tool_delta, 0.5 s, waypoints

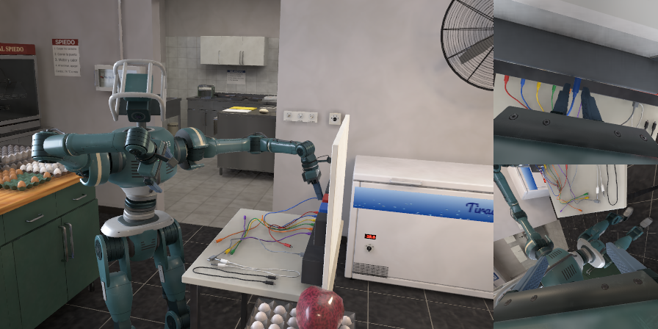R -255 360 1316, 18 62 76, -18 78 -60, 110. L 322 562 1736, 33 94 -9, -27 1 -96, 22. Base. Camera 771, 1 24 97, 100 -2 0

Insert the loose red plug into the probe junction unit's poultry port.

R499500500 L405508446495499514500 B500500500
